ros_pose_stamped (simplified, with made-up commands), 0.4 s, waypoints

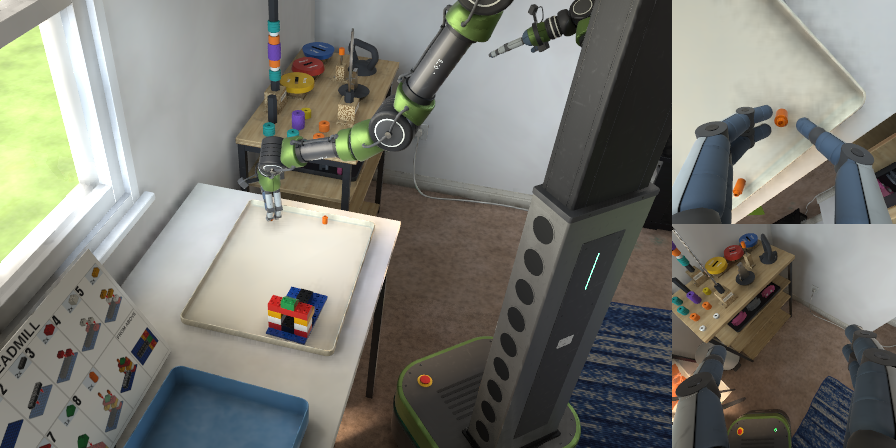R 512 -272 362, 72 1 -69, 1 -100 0, 126, tips 0 -75 146, 12 74 147, -12 74 147. L 478 517 32, -3 0 -100, 99 -10 -3, 26, tips 0 22 145, 12 -21 147, -12 -21 147. Base. Camera -880 1024 1166, 69 -36 -63, -44 -90 4
right_pose: {position: {x: 0.5122, y: -0.2723, z: 0.3618}, orientation: {x: -0.919, y: -0.006, z: -0.394, w: 0.001}}
right_gripper: {position: 0.1261}
right_thumb: {thumb_x: 0.0000, thumb_y: -0.0749, thumb_z: 0.1456}
right_index: {index_x: 0.0115, index_y: 0.0736, index_z: 0.1467}
right_middle: {middle_x: -0.0115, middle_y: 0.0736, middle_z: 0.1467}
left_pose: {position: {x: 0.4783, y: 0.5166, z: 0.0322}, orientation: {x: -0.741, y: -0.671, z: 0.012, w: 0.010}}
left_gripper: {position: 0.0263}
left_thumb: {thumb_x: 0.0000, thumb_y: 0.0224, thumb_z: 0.1453}
left_index: {index_x: 0.0115, index_y: -0.0209, index_z: 0.1465}
left_middle: {middle_x: -0.0115, middle_y: -0.0212, middle_z: 0.1465}
base: {forward: 0.0000, left: 0.0000, turn_left: 0.000}

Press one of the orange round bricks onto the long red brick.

right_pose: {position: {x: 0.5121, y: -0.2723, z: 0.3618}, orientation: {x: -0.919, y: -0.006, z: -0.394, w: 0.002}}
left_pose: {position: {x: 0.4785, y: 0.5172, z: 0.0271}, orientation: {x: -0.741, y: -0.671, z: 0.010, w: 0.011}}
left_gripper: {position: 0.0214}
left_thumb: {thumb_x: 0.0000, thumb_y: 0.0184, thumb_z: 0.1453}
left_index: {index_x: 0.0115, index_y: -0.0159, index_z: 0.1465}
left_middle: {middle_x: -0.0115, middle_y: -0.0162, middle_z: 0.1465}
base: {forward: 0.0001, left: -0.0001, turn_left: 0.000}
